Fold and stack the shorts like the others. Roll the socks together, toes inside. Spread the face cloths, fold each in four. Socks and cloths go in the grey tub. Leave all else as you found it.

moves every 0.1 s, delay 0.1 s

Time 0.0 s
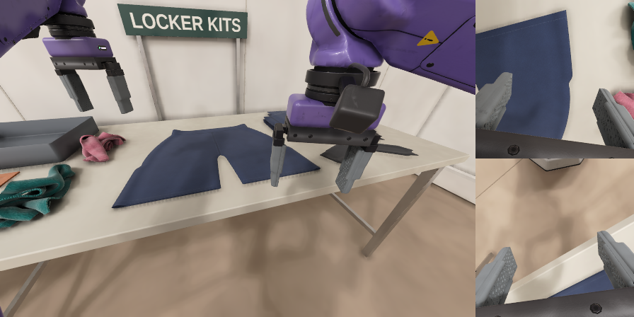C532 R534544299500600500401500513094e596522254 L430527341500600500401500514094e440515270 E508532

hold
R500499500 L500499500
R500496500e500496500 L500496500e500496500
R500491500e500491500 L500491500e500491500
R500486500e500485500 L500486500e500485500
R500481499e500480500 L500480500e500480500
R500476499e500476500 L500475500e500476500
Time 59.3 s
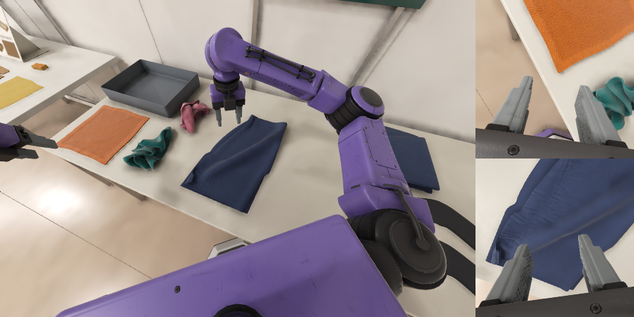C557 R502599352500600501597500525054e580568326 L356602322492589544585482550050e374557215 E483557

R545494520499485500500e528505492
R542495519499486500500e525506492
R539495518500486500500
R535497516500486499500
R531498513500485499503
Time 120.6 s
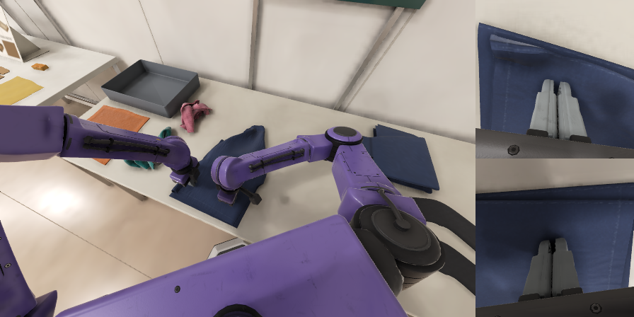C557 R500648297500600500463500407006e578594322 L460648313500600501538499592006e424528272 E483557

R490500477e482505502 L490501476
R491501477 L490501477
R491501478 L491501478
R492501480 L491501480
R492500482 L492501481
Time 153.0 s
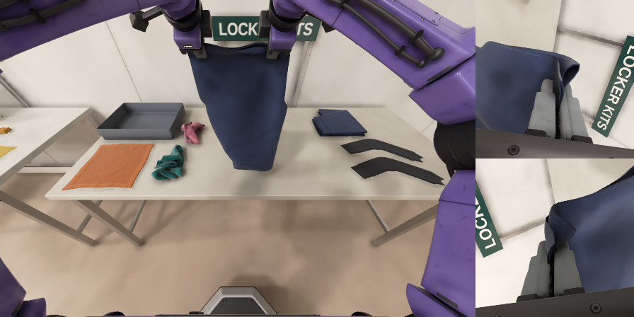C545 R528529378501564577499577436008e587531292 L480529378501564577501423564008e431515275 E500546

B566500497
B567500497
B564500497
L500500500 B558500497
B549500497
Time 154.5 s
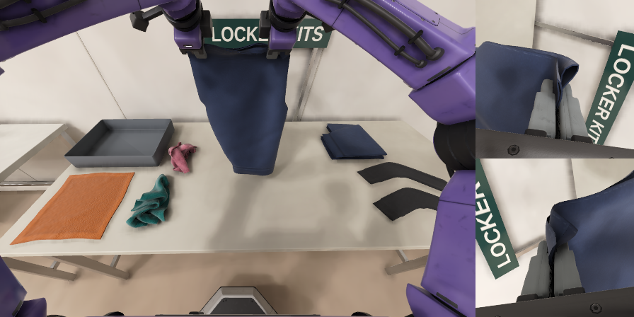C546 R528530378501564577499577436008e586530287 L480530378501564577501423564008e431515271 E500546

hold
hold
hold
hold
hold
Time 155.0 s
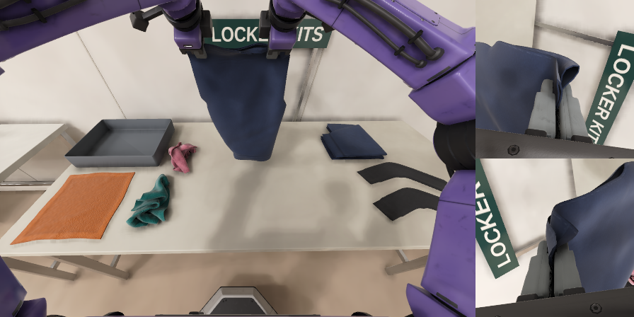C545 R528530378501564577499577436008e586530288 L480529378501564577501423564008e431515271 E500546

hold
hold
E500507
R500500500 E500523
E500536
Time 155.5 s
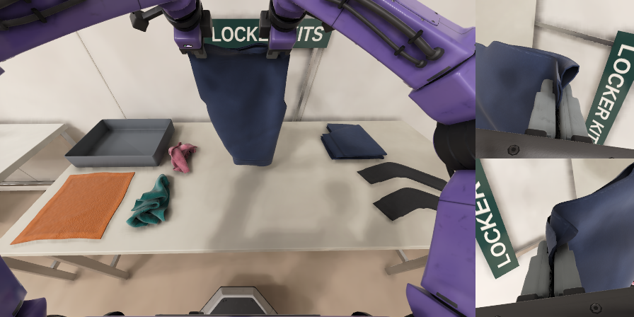C546 R528529378501564577499577436008e586530288 L480529378501564577501423564008e431515271 E500547

E500536
hold
hold
hold
hold
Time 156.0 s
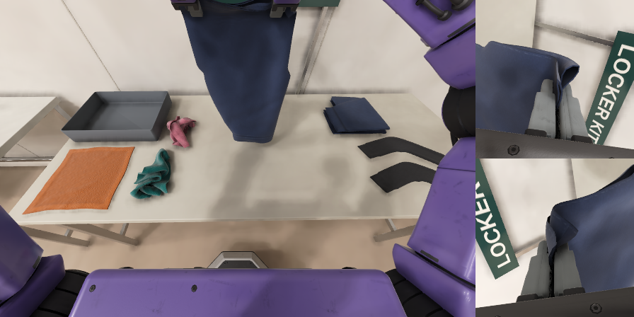C554 R528527380501564577499577436008e586528290 L480526380501564577501423564008e431512273 E500554

hold
hold
hold
hold
hold
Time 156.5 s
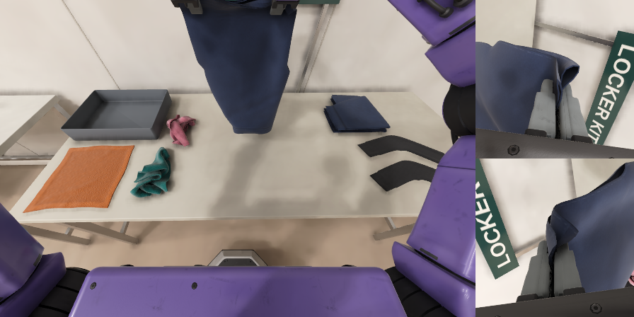C554 R528527380501564577499577436008e586528290 L480526380501564577501423564008e431512273 E500554

hold
hold
hold
hold
hold
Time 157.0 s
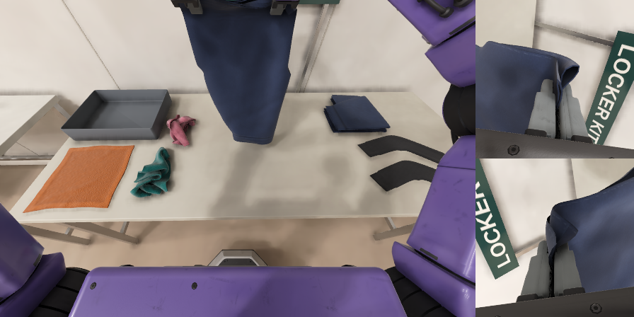C554 R528527380501564577499577436008e586528290 L480526380501564577501423564008e431512273 E500554

hold
hold
hold
hold
hold
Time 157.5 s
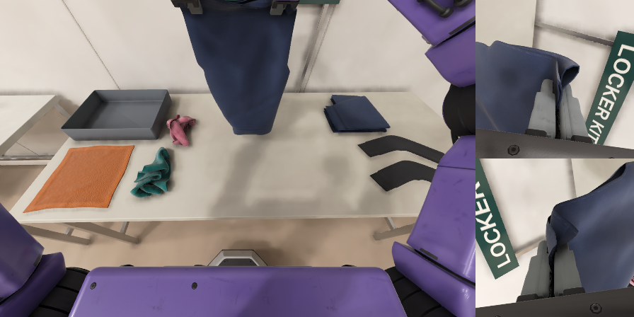C554 R528527380501564577499577436008e586528290 L480526380501564577501423564008e431512273 E500554

hold
hold
hold
hold
hold
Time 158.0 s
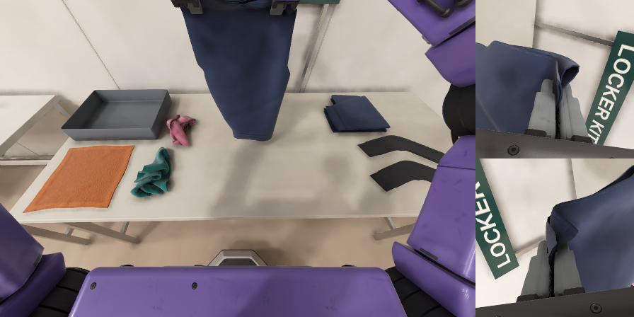C554 R528527380501564577499577436008e586528290 L480526380501564577501423564008e431512273 E500554

hold
hold
hold
hold
hold
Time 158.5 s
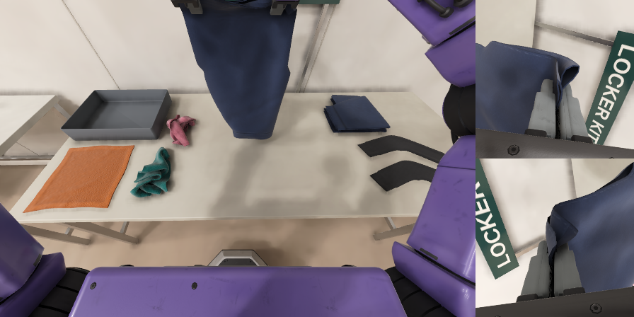C554 R528527380501564577499577436008e586528290 L480526380501564577501423564008e431512273 E500554

hold
hold
hold
hold
hold
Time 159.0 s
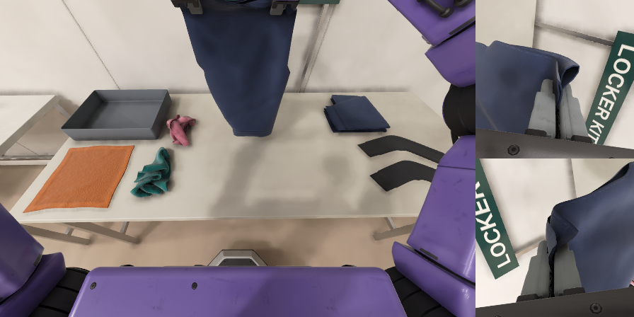C554 R528527380501564577499577436008e586528290 L480526380501564577501423564008e431512273 E500554

hold
hold
hold
hold
hold
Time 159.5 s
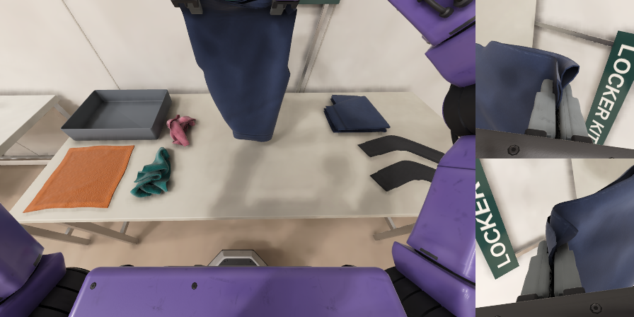C554 R528527380501564577499577436008e586528290 L480526380501564577501423564008e431512273 E500554

hold
hold
hold
hold
hold
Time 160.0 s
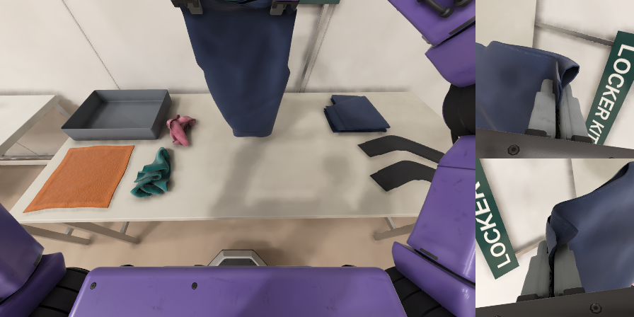C554 R528527380501564577499577436008e586528290 L480526380501564577501423564008e431512273 E500554

hold
hold
hold
hold
hold
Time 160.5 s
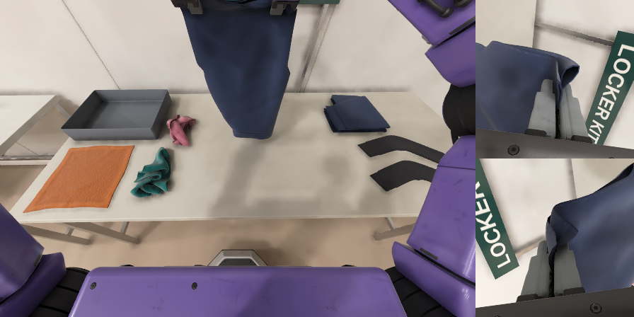C554 R528527380501564577499577436008e586528290 L480526380501564577501423564008e431512273 E500554

hold
hold
hold
hold
hold
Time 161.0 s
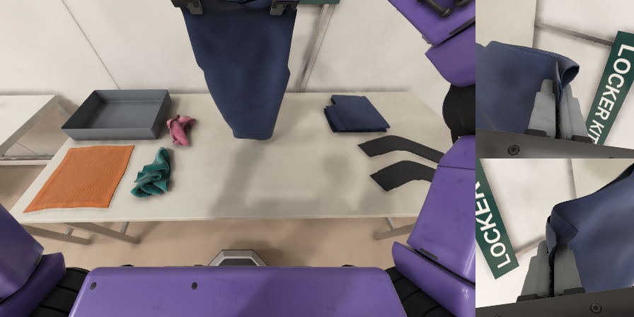C554 R528527380501564577499577436008e586528290 L480526380501564577501423564008e431512273 E500554

R500506508498500500500 L500507508498499500500
R500514517495499500500 L500515517495499500500
R500522522493499500500 L499524522493498500500
R501527521492498500500 L499528520492498500500
R501527505493499500500 L499528504493499500500
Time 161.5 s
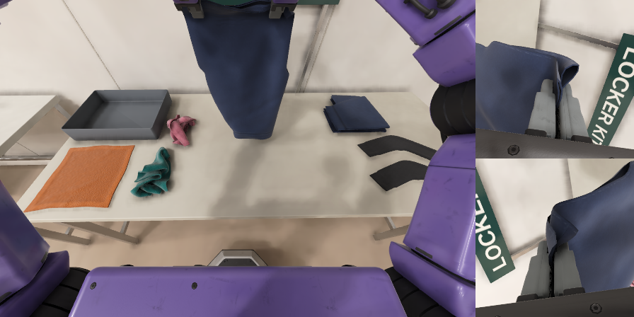C554 R528531385500568573500573432008e583530293 L480531385500568573500427568008e434515279 E500554

R501525486494499500500e514507501 L500525485494500500500
R500523468495500500500 L500523469495500500500
R500522460495500500500 L500521460495500500500
R500523460494500500500 L500523460494500500500e481492481
R500524462493500500500 L500524462493500500500e482494483
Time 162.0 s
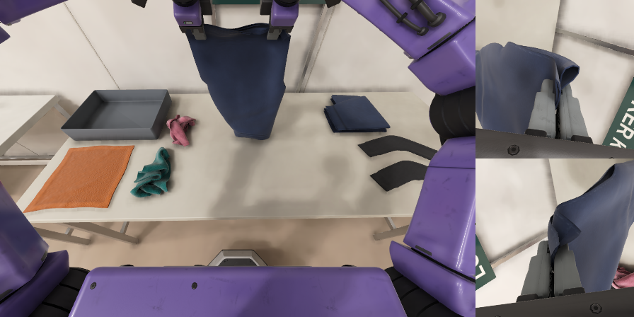C554 R528543377500574567500567426008e591531291 L480543376500574567500433574008e429513275 E500554

R500524464492500500500 L500525464493500500500e484496485
R500524464492500500500 L500525464493500500500e486496486
R500524463492500500500 L500524464493500500500
R500524463492500500500 L500524464492500500500
R501525464492500500500e514502493 L500525464492500500500
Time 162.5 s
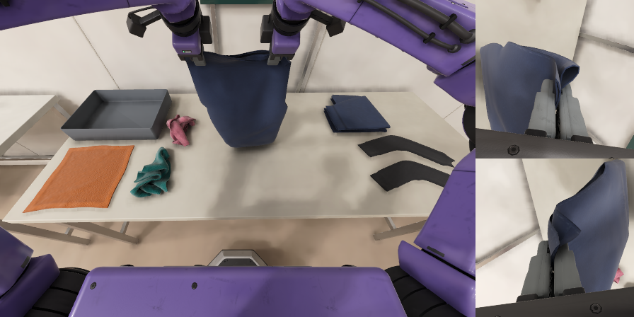C554 R529552363499580561500561420008e598531287 L480552363500580560500440580008e423511268 E500554

R500526465492500500500e513502494 L500526465492500500500
R500527465491500500500e512503494 L500527465492500500500e485504496
R500527465491500500500e511502494 L499527465492500501500e482507500
R500528465491500500500 L499528465491500501500e480512505
R500528465492500500500 L499528466491500500500e482510504
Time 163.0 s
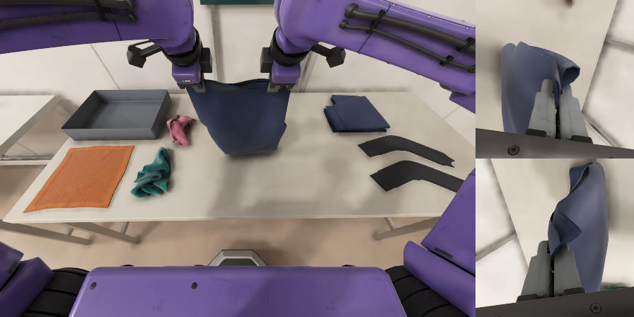C554 R529563349499586551500551414008e604532284 L480563349500586552500448586007e416513265 E500554

R500528466492500500500 L500528466492500500500e486508501
R500528466492500500500 L501528466492500500500
R500527467491500500500 L500527467492500500500e491505499
R500527467491500500500 L500527468492500500500e488509504
R500527468491500500500 L500527468491500500500e488510505
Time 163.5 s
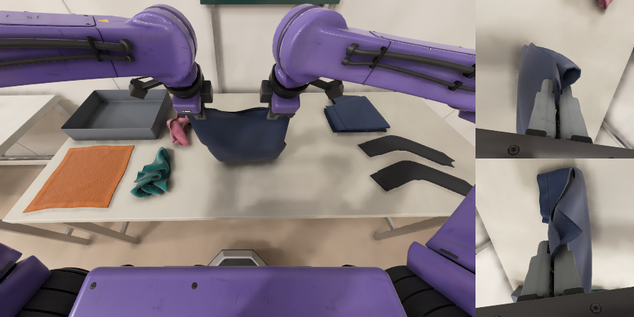C554 R529575335499591542500542409008e607533282 L481575335500591542500458591007e411516265 E500554

R500528469491500499500 L500528468491500500500e491508504
R500529468491500499500 L500529467491500500500
R500529466491500500500 L500530466491500500500
R500530465491500500500 L500530466491500500500
R500530466491500500500 L500530466490500500500
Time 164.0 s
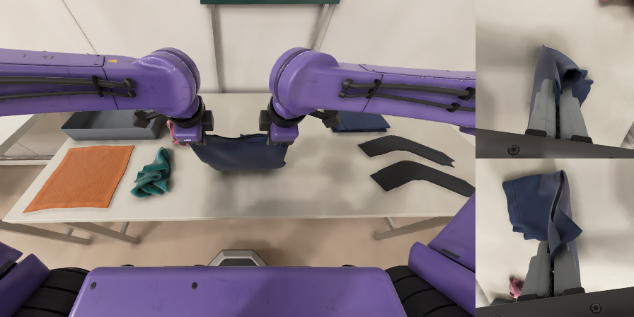C554 R529586322500595531501531405008e610535281 L481587321500595531500469595007e408518266 E500554

R500530467490500500500e504508503 L499530468490500500500
R500528470490500500500e503509504 L499529469490500500500
R500525472490500500500e503509505 L500526472491500500500
R500522476491500500500 L500522475491500500500
R500518480491500500500 L500517480491500500500
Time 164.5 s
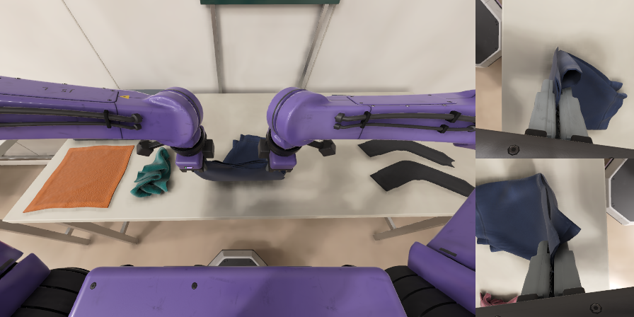C554 R529599308500599517501517401008e611538283 L481599308500599517500483599007e407519267 E500554

R500514485491500500500 L500513485491500500500
R500508490 L500508491
hold
hold
L500500499499500500500
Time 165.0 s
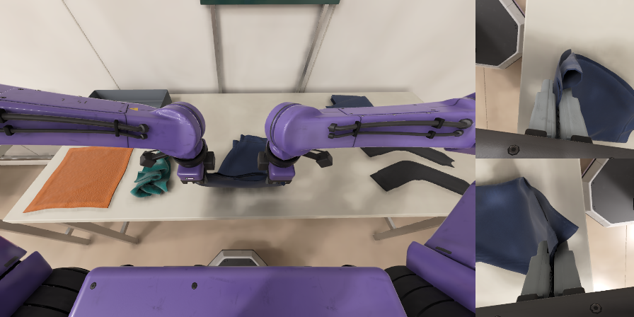C554 R529603304500600509501509400008e611539284 L481603304500600509500491600007e407520269 E500554

hold
hold
hold
R500502504495500500500 L500502503495500500500e501506509
R500505507490500500500 L500505507491500500500
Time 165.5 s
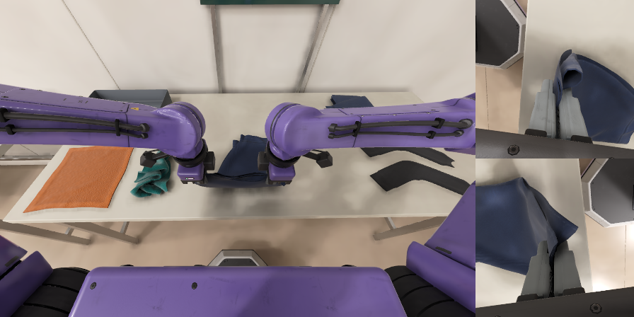C554 R529603304500600509501509400008e611539284 L481603304500600509500491600007e407520270 E500554

R501508513486500500500 L501508513487500500500
R501510518485500500500 L501510518485500500500
R502510521485500500500 L501510521485500500500
R502509522486500500500 L501509522486500500500
R502507525488500500500e490512514 L501507525488500500500
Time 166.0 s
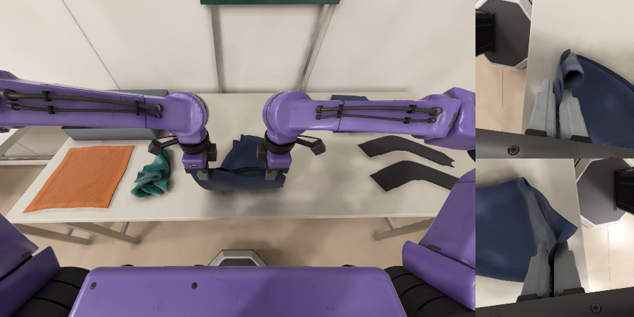C554 R529607311500599488501488401008e608543289 L481607311500599488500512599007e411525279 E500554

R501506528490500500500e488512515 L502506528490500500500
R501505532491500500500 L502505532491500500500
R501505535491500500500 L502505534491500500500
R502506535491501500500 L501506535491500500500
R502507534491501500500 L501507534491500500500e520519523
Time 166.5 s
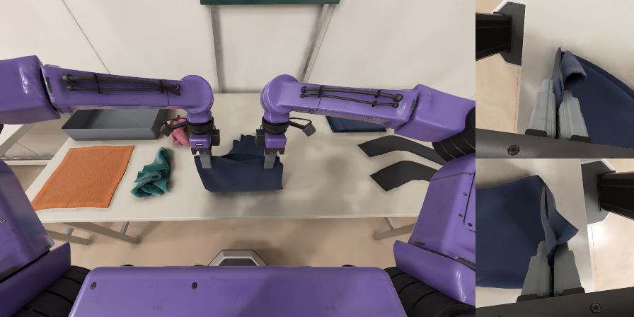C554 R530609322500597475501475403008e601547295 L482609322500597475500525597007e418531289 E500554

R501509532492500500500 L501510533492500500500e520521522
R501512531493500500500 L501512532493500500500e520522521
R501516531494500500500 L501516531494500500500e521522520
R501519531495500500500 L501519530495500500500e521524520
R501522529495500500500 L501522529495500500500
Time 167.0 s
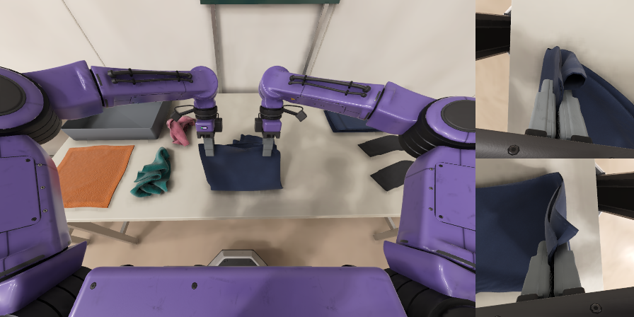C554 R530614337500593463500463407008e592552301 L482614337500593463500537593007e427540298 E500554

R501524528495500500500 L501524528495500500500
R501525525495500500500 L501525525495500500500
R501526522495500500500 L501526522495500500500
R501527519496500500500 L501527519496500500500
R501528516496500500500 L501528517496500500500
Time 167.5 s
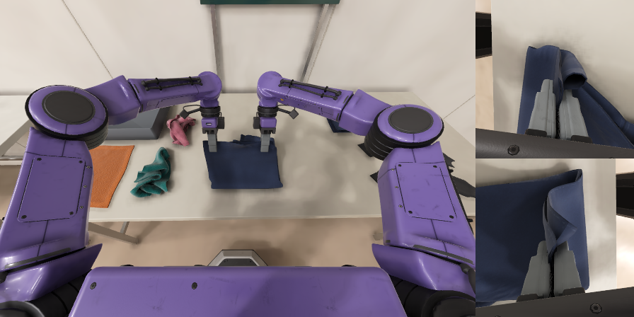C554 R531623347500590457500457410008e582561306 L482623347500590457500543590007e437552305 E500554

R501530515497500500500e481527506 L501530515497500500500
R501532514497500500500 L501532514497500500500
R501533513497500500500 L501533512
R501532511 L501532511498500500500
R501527508498500500500 L501527509498500500500
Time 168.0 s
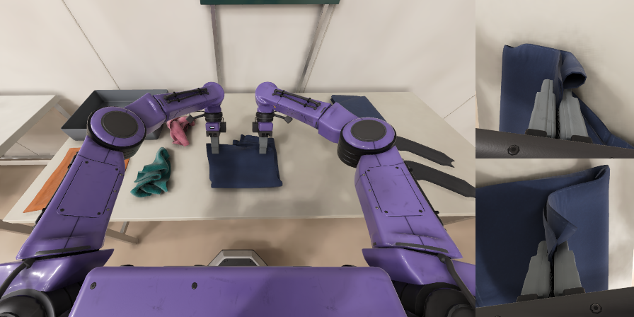C554 R531636353500588452501452412008e572572309 L483636353500588452500548588007e445565308 E500554

R500521506498500500500 L500521506497500500500
R500512503 L500512503
L500506501
hold
hold
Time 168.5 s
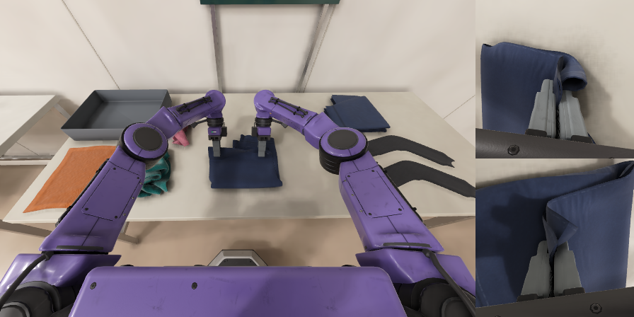C554 R531643355500587450501450413008e567576309 L483643355501587450500550587007e451573308 E500554

hold
R500500500
hold
R500500500500500500510 L500500500500500500505
R500501500 L500500500501500500500
R500501500501500500500 L500501500502500500505
